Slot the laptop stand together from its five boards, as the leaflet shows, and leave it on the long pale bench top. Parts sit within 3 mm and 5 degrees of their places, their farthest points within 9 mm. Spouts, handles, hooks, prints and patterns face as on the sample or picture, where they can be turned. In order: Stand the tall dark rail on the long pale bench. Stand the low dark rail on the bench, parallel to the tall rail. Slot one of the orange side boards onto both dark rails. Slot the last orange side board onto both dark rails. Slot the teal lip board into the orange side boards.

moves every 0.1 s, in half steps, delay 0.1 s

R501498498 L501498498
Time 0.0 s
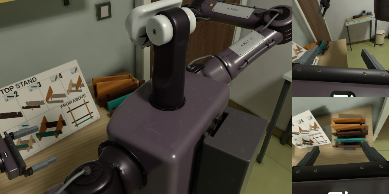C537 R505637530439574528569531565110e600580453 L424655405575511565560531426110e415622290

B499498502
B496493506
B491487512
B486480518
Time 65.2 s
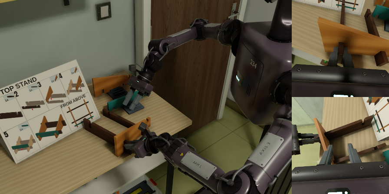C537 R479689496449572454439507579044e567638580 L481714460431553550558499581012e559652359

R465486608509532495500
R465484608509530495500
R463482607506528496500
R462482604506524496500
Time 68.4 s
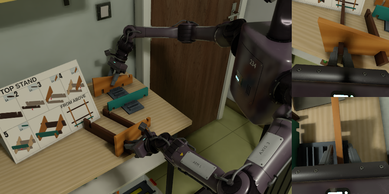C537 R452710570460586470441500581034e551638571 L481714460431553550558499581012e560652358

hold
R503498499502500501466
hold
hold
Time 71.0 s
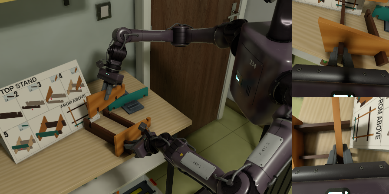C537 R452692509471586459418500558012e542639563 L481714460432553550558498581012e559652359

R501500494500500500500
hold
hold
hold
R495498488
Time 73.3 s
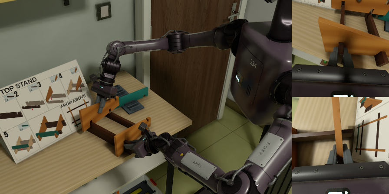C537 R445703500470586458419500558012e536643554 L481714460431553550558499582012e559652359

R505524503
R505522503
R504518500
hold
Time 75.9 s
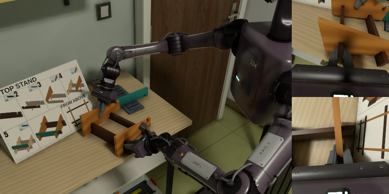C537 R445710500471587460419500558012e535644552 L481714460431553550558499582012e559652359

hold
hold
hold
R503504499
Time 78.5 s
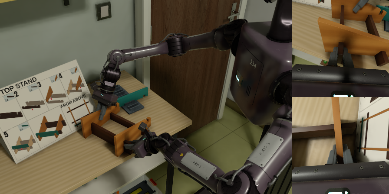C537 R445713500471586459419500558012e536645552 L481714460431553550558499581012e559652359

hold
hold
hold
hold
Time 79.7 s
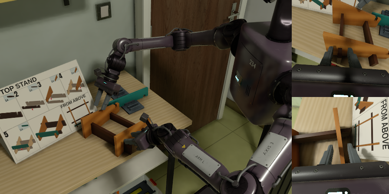C537 R448697504460581456424498564036e544643564 L484702457432557547557500582036e560646353

R570482557485524517500 L532498458493498488500
R576498562489526513500 L519504469494498490500
R578510563492528507500 L510504480
R579518561495528502500
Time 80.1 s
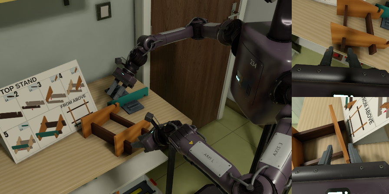C537 R463692516442569457437496578046e568634582 L491700449437565543556500583036e564642348

R574522554496526498500
R561522543496520498500
R544516533496512498500
R530510521498508499500
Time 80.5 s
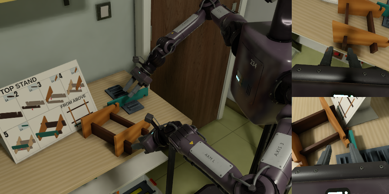C537 R478697528435568466453499588045e579611587 L491700448437565542556500583036e564642348

R519506511498506499500
R511504505
hold
R503498499
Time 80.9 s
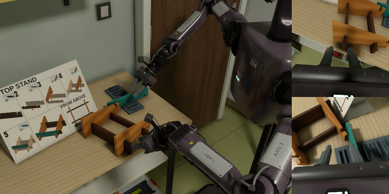C537 R483699531434568468457501590045e580606587 L491700448437565542556500583036e564642348

hold
hold
R497502510502496501511
R491506522502490501500
R485510535500484500500
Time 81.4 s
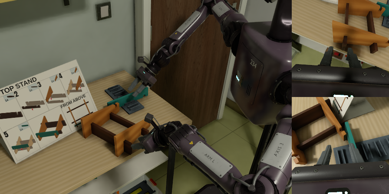C537 R482700533435568467455500589045e580606587 L491700448437565542556500583036e564642348

R482514540500482500500
R483522534502484501500
R485528522502488501500
R488532510500492500500
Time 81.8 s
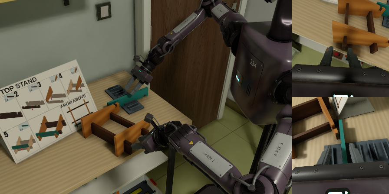C537 R478704541439568459444500583045e579610587 L491700448437565542556500583036e564642348

R493532501500496500489
R495532496
R496530494
R498520495
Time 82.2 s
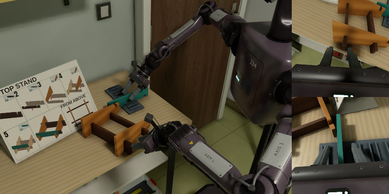C537 R476712541440568458442500581056e578619587 L491700448437565542556500583036e564642348

R499510497
hold
R503500499
R503498499500500500466
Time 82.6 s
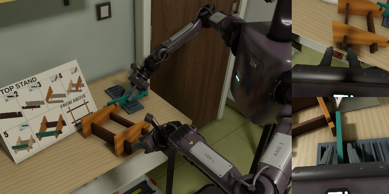C537 R475714541440568458442500582034e577623587 L491700448437565542556500583036e564642348

hold
hold
hold
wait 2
R503482499
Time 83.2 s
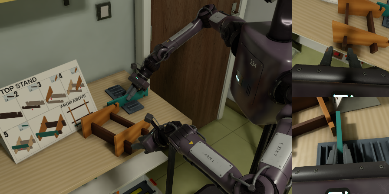C537 R475714541440568458442500582012e577623587 L491700448437565542556500583036e564642348

R503464499502502501500
R504450497501508503500
R506444496500514504500
R509446495503522508500
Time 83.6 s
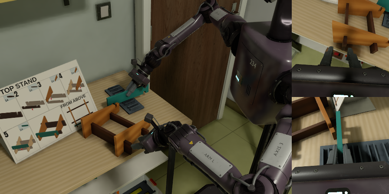C537 R475707541438568461446499584012e578617587 L491700448437565542556500583036e564642348

R510452494504530511500
R509458491502534510500
R510462489501534512500
R508462484500534513500
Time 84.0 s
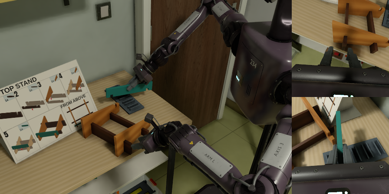C537 R477697540426564478467494594012e579606587 L491700448437565542556500583036e564642348

R508464479498534513500
R507468472498534513500
R510472465497534512500
R516480454495534506500
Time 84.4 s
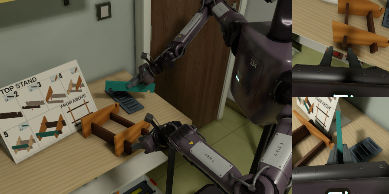C537 R478690535417556498493494600012e579607587 L491700448437565542556500583036e564642348

R519488447494536504500
R526498442492536498500
R529506441492534494500
R528512443494534490500
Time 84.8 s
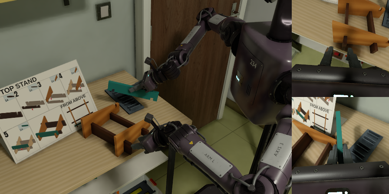C537 R482688523419556516520499598012e576627586 L491700448437565542556500583036e564642348

R526518446492534489500
R522522451495534488500
R518522453496532489500
R515522461496526489500
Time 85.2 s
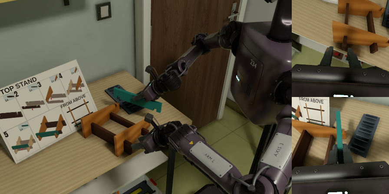C537 R487693511430564533544501590012e571654574 L491700448437565542556500583036e564642348

R512518470497520492500
R510512480498514495500
R505504489499510497500
R504502495
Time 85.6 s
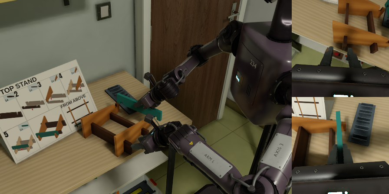C537 R489696505439568541556500583012e565664563 L491700448437565542556500583036e564642348

R504502497500502500500
hold
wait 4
R502498501
hold
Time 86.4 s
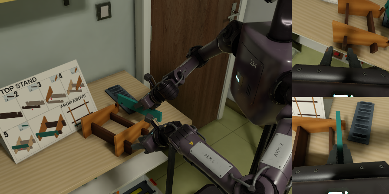C537 R489697505440568542558500582012e564665561 L491700448437565542556500583036e564642348

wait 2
R492498507
R480498517
R470500525
R464502527
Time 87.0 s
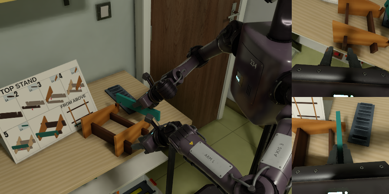C537 R487697507440568542558500582012e565665562 L491700448437565542556500583036e564642348

R466508523
R475514519
R488518510
R498520504
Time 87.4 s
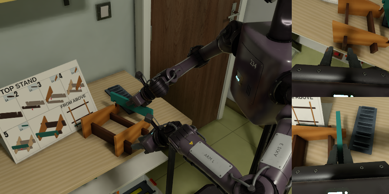C537 R479699512440568542558500582012e566665562 L491700448437565542556500583036e564642348

R503518499
R503516499
hold
R503502499
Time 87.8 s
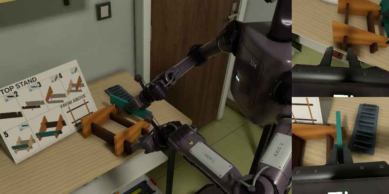C537 R479704513440568542558500582012e565664563 L491700448437565542556500583036e564642348

hold
hold
R501502498
R501506498
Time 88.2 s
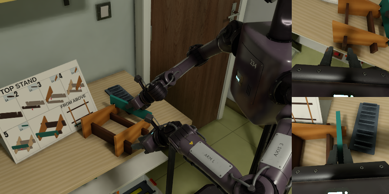C537 R479704513440568542558500582012e565664563 L491700448437565542556500583036e564642348

R500508500
R501514503
R502518501
R502518501
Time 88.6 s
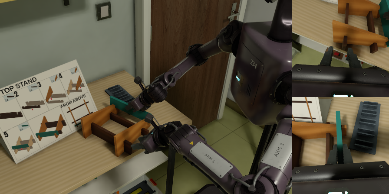C537 R479706513440568542558500582012e564663563 L491700448437565542556500583036e564642348

R502516501
R502516501
hold
hold
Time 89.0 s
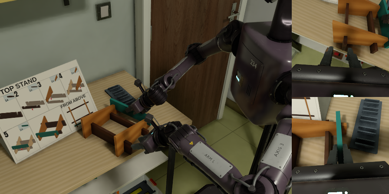C537 R479709513440568542558500582012e563662564 L491700448437565542556500583036e564642348

hold
hold
R502506501498502499500
R502510501
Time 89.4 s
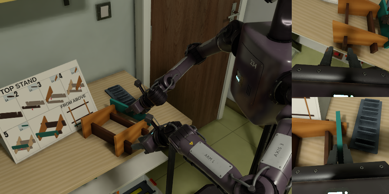C537 R479710513440568542558500582012e562662564 L491700448437565542556500583036e564642348

R502512501
R503512499500500500500
hold
hold
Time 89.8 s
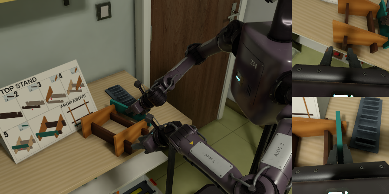C537 R479711513440568542558500581012e562662563 L491700448437565542556500583036e564642348

R503504499
R503502499501500498524
R503500499
hold
hold
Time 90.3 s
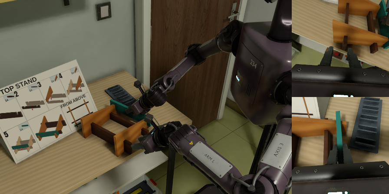C537 R479711513441568543558500581012e562662563 L491700448437565542556500583036e564642348

hold
hold
R502496501
R502484501
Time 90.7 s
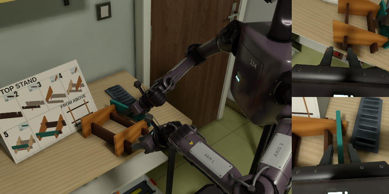C537 R479711513441569543558499581036e563663563 L491700448437565542556500583036e564642348

R503470499
R503452499
R503440499
R503434499
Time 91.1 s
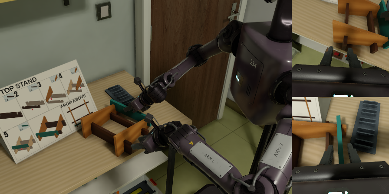C537 R479705513441569543558499581036e565665562 L491700448437565542556500583036e564642348

R503436499e503512488
R502452501e500508491
R500468500
R501480498
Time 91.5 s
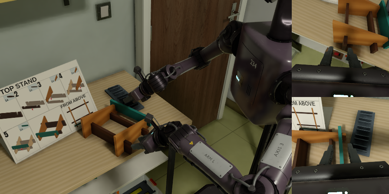C537 R479692513441569542558499581036e567668560 L491700448437565542556500583036e564642348

hold
R502496501
R502498501499500502500
hold
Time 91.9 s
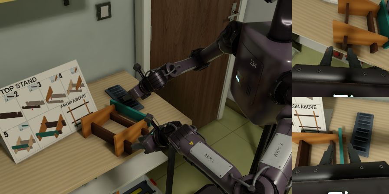C537 R479690513441569543558499581036e566668559 L491700448437565542556500583036e564642348

R503498499
hold
hold
hold
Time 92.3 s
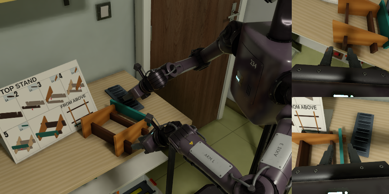C537 R479690513441569542558500581036e567668559 L491700448437565542556500583036e564642348

hold
hold
hold
hold
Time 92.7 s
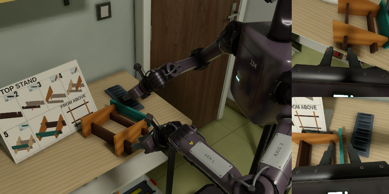C537 R479690513441569542558500581036e567668559 L491700448437565542556500583036e564642348

done
